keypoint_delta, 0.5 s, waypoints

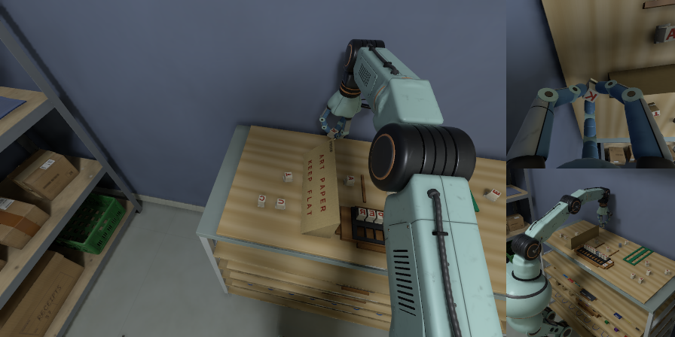R 269 527 580, 0 100 3, -75 2 -66, 18, tips 0 -15 145, 16 8 146, -17 8 146. Base. Camera 1489, 0 78 62, 100 0 0

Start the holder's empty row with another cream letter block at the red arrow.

R555469401493500486511499512t500505497i488496495m512496495 B500500500
